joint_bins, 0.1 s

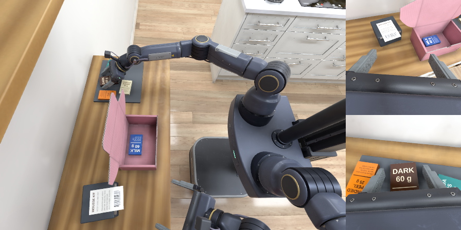R joints 39 87 78 46 89 -36 -10, 800 -322 887, 75 19 -63, 24 -97 -1, 79. L joints 90 39 97 128 89 -25 35, 475 242 1069, 76 -31 -58, -38 -93 0, 110. Torso joints 549. Base. Camera 502 222 1614, -7 -43 -90, -100 1 7

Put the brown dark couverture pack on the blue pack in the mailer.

128 128 128 128 128 128 128 107 128 128 128 128 128 128 128 255 128 128 128 128
